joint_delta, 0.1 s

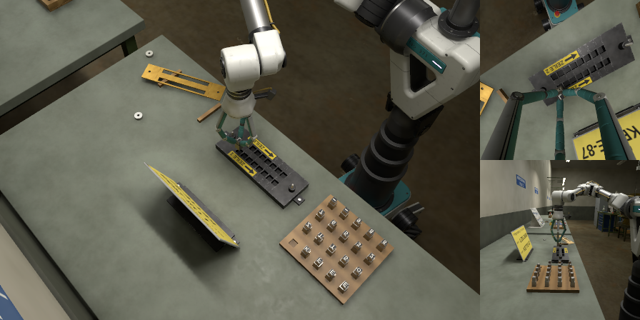R joints 127 47 -119 125 106 -75 30, 499 -179 81, 0 0 -100, 77 64 0, 12, tips 0 -11 199, 11 6 200, -11 7 200. Torso joints 306. Base. Camera 878 383 1090, -29 -43 -85, -83 56 0

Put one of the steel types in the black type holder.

R490498495502487509505488t500506498i490496497m509494497 B500500500
